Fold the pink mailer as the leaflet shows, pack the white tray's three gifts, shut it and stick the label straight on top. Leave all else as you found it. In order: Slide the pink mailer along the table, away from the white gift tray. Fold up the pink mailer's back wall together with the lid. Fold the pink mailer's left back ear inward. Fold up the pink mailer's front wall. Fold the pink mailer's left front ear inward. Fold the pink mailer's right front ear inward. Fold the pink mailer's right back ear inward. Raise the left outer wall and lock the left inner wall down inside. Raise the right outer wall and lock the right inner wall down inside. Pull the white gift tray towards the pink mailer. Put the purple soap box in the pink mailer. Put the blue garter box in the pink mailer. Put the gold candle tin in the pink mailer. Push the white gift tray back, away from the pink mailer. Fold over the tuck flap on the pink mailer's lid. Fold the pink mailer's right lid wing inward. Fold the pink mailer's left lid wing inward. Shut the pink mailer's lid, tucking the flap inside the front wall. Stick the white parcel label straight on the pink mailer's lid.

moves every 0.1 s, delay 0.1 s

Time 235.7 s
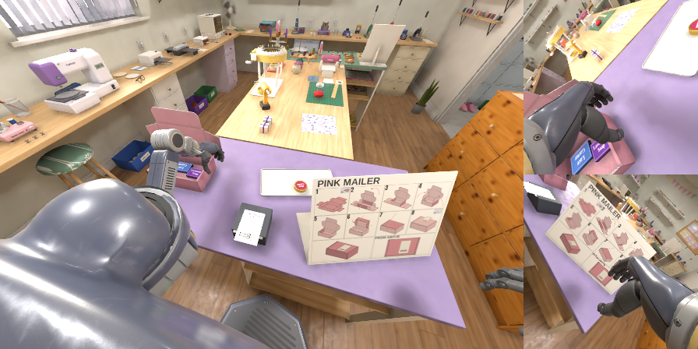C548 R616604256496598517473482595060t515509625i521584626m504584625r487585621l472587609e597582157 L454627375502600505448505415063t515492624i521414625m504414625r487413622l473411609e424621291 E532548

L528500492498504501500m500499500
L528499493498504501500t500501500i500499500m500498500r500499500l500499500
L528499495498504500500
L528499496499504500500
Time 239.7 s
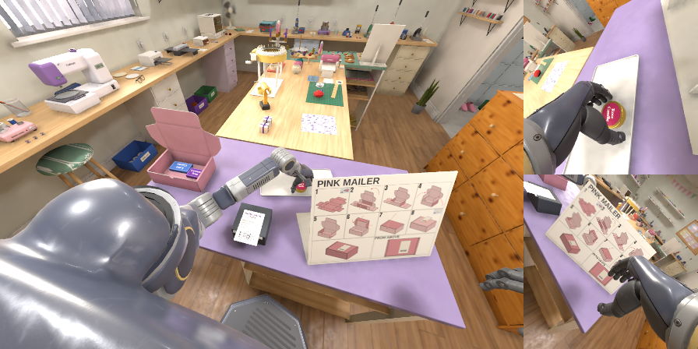C548 R616605256496598517473482595060t515509625i521584626m504584625r487585621l472587609e596582157 L542652368500600500417500445074t515497624i521409625m504408625r488408622l473408608e454617316 E532548

Lt500495500i500506500m500505500r500504500
Lm500505500r500504500l500504500
Lt500496500i500506500m500505500r500504500l499500499
Lt500496500i500505500m500505500r500504500l499498499
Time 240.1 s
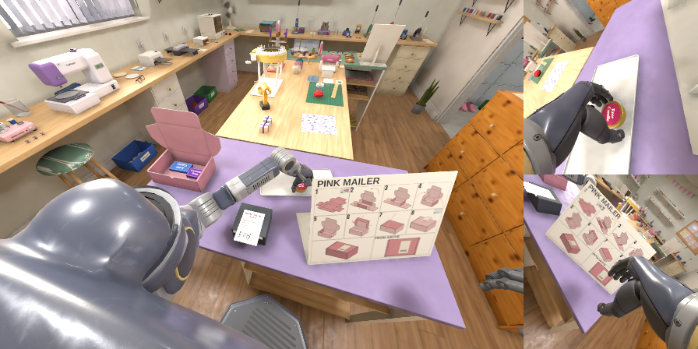C548 R616604256496598517473482595060t515509625i521584626m504584625r487585621l472587609e596582157 L542652368500600500417500445064t515493624i521415625m504413625r488412622l474417611e454617316 E532548

Lt500496500i500505500m500505500r500504500l499497498
Lt500496500i500505500m500505500r499505500l499496498
Lt500496500i500505500m500505500r499505500l499496498
Lt500501500i500501500m500505500r500505500l499492498
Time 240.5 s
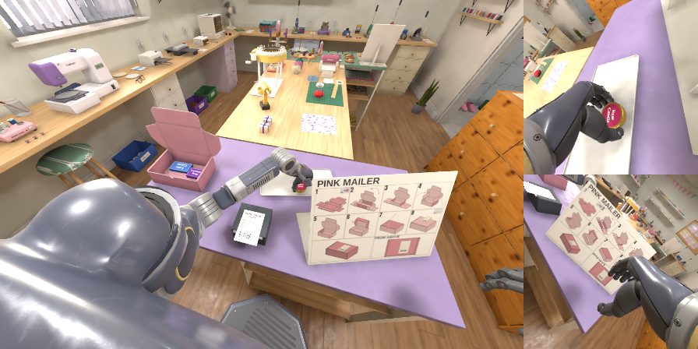C548 R616604256496598517473482595060t515509625i521584626m504584625r487585621l472587609e596582157 L542652368500600500417500445054t515489624i521421625m504420625r487418622l473418611e454617316 E532548

Lt500498500m500500499r500507500
Lt500493500i500502500
Lt500487499i500505500m500501500
Lt500488499i500506499m500503500
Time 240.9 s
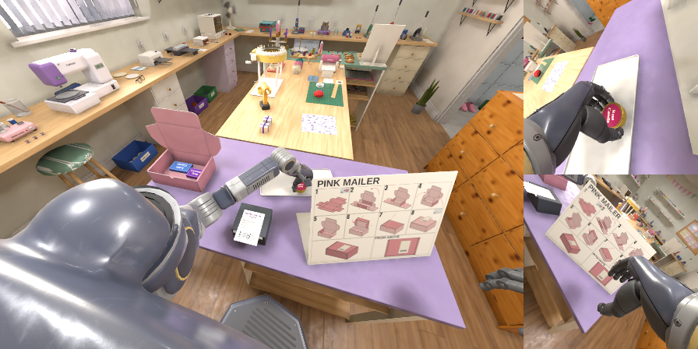C548 R616604256496598517473482595060t515509625i521584626m504584625r487585621l472587609e596582157 L542652368500600500417500445053t515488625i521421625m504419625r487425622l472410609e454617316 E532548

Li499508499m500505500r500502500
Lt501489499m500506499
hold
hold
hold
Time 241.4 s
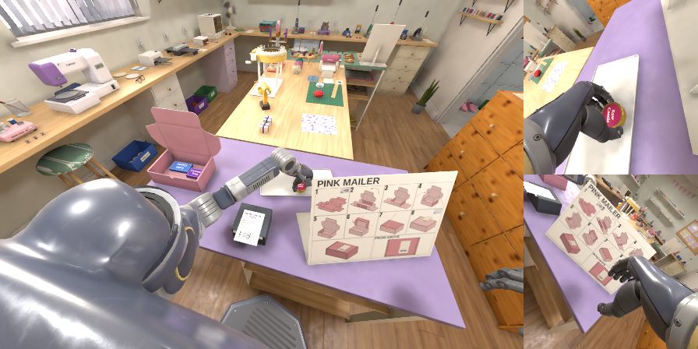C548 R616605256496598517473482595060t515509625i521584626m504584625r487585621l472587609e596582157 L542652368500600500417500445052t515487625i521421625m504420625r487427622l472410609e454617316 E532548

L499498500
L499490500
L499480499
L499475499e499491510
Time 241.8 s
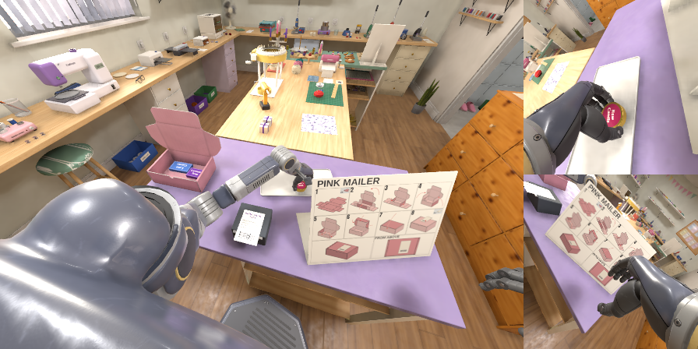C548 R616604256496598517473482595060t515509625i521584626m504584625r487585621l472587609e596582157 L542649368500600500417500444051t516487625i521421625m504420625r487427622l472410609e454616317 E532548

L499476500e499491510
L499485500e500495506
Le500498502
hold
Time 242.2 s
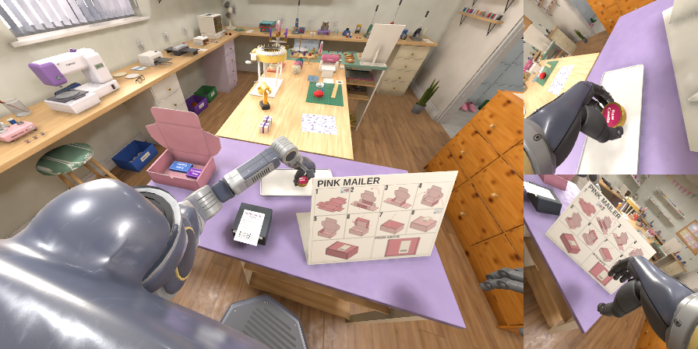C548 R616604256496598517473482595060t515509625i521584626m504584625r487585621l472587609e596582157 L542641368500600500417500444051t516487625i521421625m504420625r487427622l472410609e454613320 E532548

Lt499489498
hold
hold
L498500500
hold
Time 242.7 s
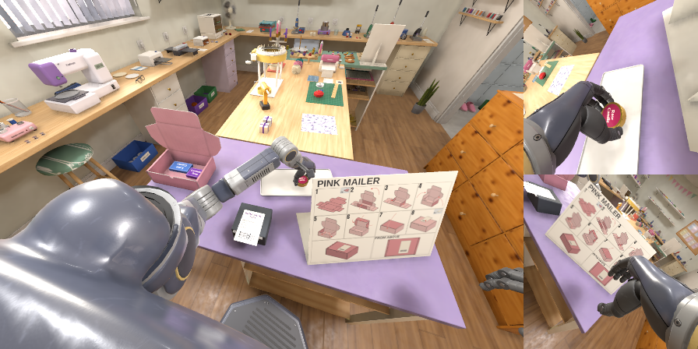C548 R616604256496598517473482595060t515509625i521584626m504584625r487585621l472587609e596582157 L542641368500600500417500445052t515487624i521422625m504420625r487427622l472410609e454613320 E532548

hold
hold
L484483503500499500500
L469468506500497500500
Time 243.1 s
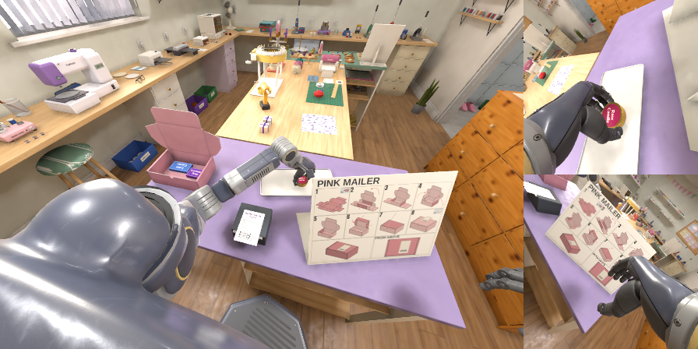C548 R616604256496598517473482595060t515509625i521584626m504584625r487585621l472587609e596582157 L542641368500600500417500445052t514487624i521422625m504420625r487427622l472410609e454613320 E532548

L462467507500494499500
L460475505500491500500t501488499m500504499
L459485503500487500500e480503491
L459493502500484500500
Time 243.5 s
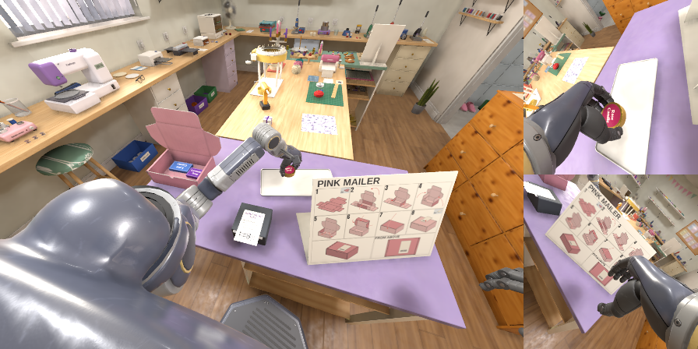C548 R616604256496598517473482595060t515509625i521584626m504584625r487585621l472587609e596582157 L525628371500600500424501435052t515487624i521422625m504420625r487427622l472410609e446612319 E532548

L458497501500483501500
L457498501500483501500
L456499501500482500500
L456499501500482500500
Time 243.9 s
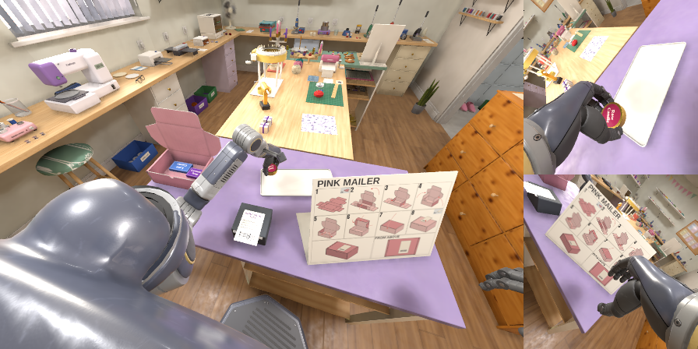C548 R616604256496598517473482595060t515509625i521584626m504584625r487585621l472587609e596582157 L507627372500600501443501418052t515487624i521422625m504420625r487427622l472410609e439617312 E532548

L457499500500482500500e489507483
L457499500500482500500
L457499501499483501500
L457499501499483501500
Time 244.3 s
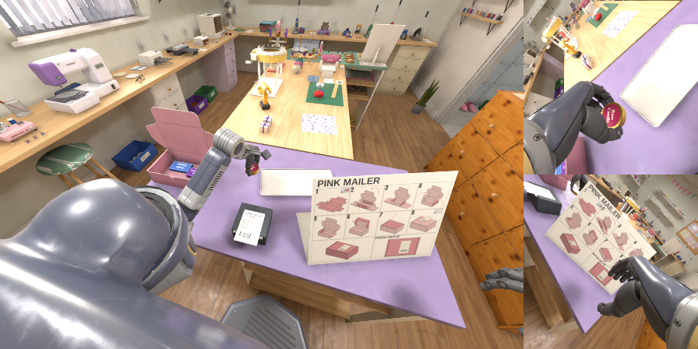C548 R616604256496598517473482595060t515509625i521584626m504584625r487585621l472587609e596582157 L488627372501600501468501405052t515487624i521422625m504420625r487427622l472410609e434621303 E532548

L457499502500483500500
L457499502500483500500
L455499503500482501500e493501490
L452499504500482501500e492500491
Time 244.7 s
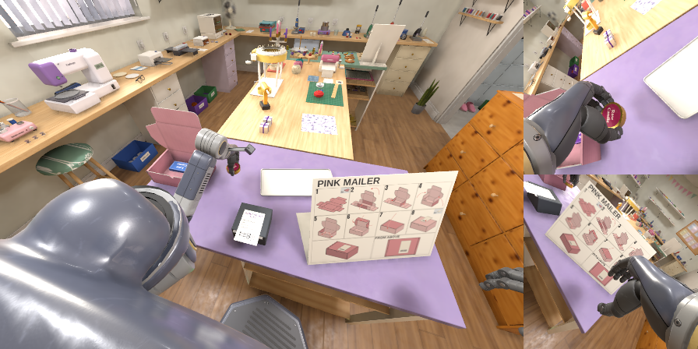C548 R616604256496598517473482595060t515509625i521584626m504584625r487585621l472587609e597582157 L469627374500600500494500400052t515487624i521422625m504420625r487427622l472410609e432623297 E532548

L449500505500482500500e493500492
L447501506500482500500e493499494
L446501508500482500500e492497497
L446500509500482500500e491496499
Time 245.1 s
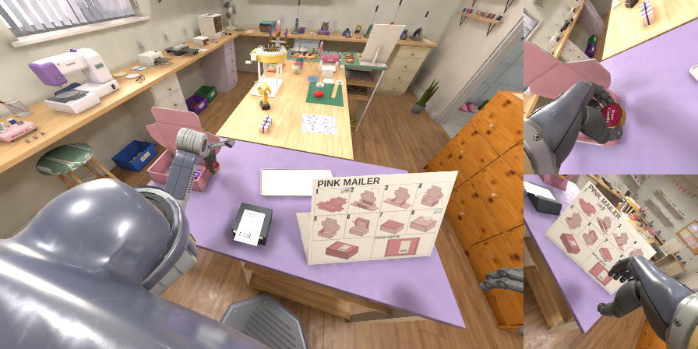C548 R616604256496598517473482595060t515509625i521584626m504584625r487585621l472587609e597582157 L446627376500600500522500402052t515487624i521422625m504420625r487427622l472410609e429623293 E532548

L447501508500482501500e491495501
L447501508500482501500e490494502
L446500508501482500500e489492504
L446500508500482500500
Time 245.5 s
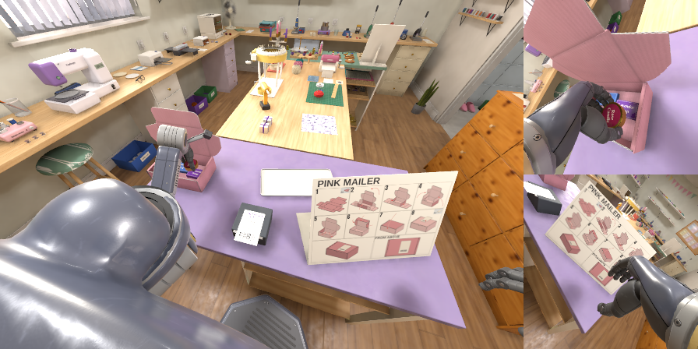C548 R616604256496598517473482595060t515509625i521584626m504584625r487585621l472587609e597582157 L420628381500600500551500414052t515487624i521422625m504420625r487427622l472410609e424620294 E532548

L446501508500482501500
L451501508501483501500
L470500504501490501500
L491499501500497500500
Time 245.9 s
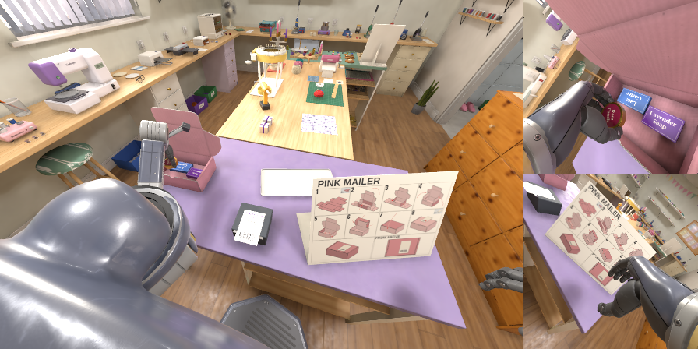C548 R616604256496598517473482595060t515509625i521584626m504584625r487585621l472587609e597582157 L401628384500600500568500427052t515487624i521422625m504420625r487427622l472410609e421617296 E532548

hold
L501499499500500501500
hold
hold
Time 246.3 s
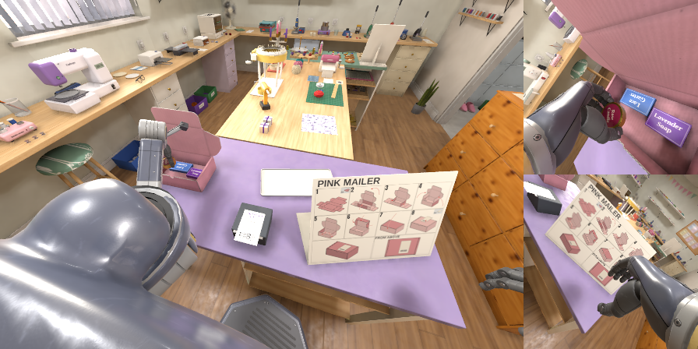C548 R616604256496598517473482595060t515509625i521584626m504584625r487585621l472587609e597582157 L400628385499600500569500428052t515487624i521422625m504420625r487427622l472410609e420616297 E532548

hold
hold
hold
L501499498
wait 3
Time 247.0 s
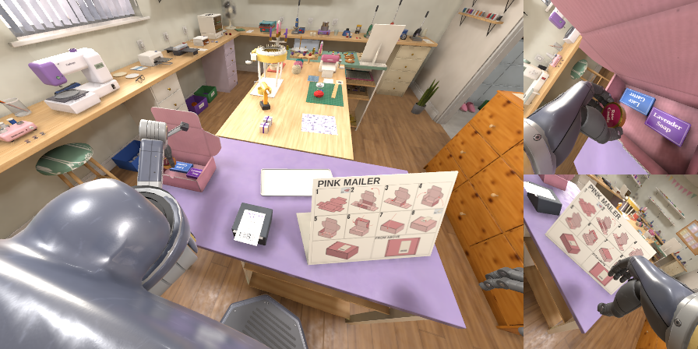C548 R616604256496598517473482595060t515509625i521584626m504584625r487585621l472587609e597582157 L401628384499600500569500428052t515487624i521422625m504420625r487427622l472410609e421616297 E532548

L501514499
L502529499500499500500e507510490
L502535499e508511488
L501533499501499500500
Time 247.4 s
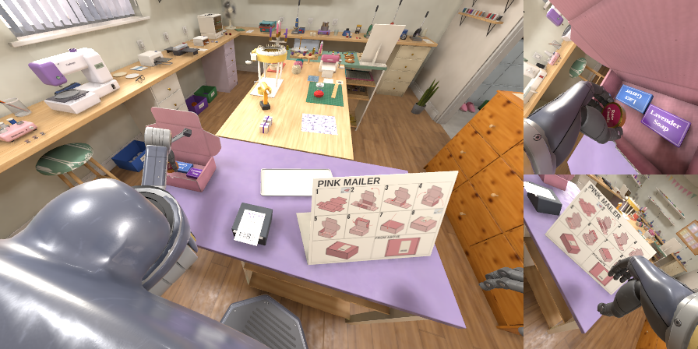C548 R616604256496598517473482595060t515509625i521584626m504584625r487585621l472587609e597582157 L401637384499600500570500428052t515487624i521422625m504420625r487427622l472410609e422618295 E532548

L500529499
L500524499
L500519499
L500514499t502488499
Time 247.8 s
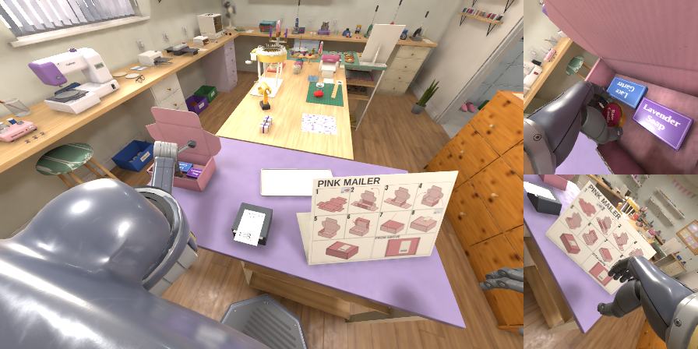C548 R616604256496598517473482595060t515509625i521584626m504584625r487585621l472587609e597582157 L401649384499600500570501429052t515487624i521422625m504420625r487427622l472410609e426622291 E532548

L500508499
hold
hold
hold
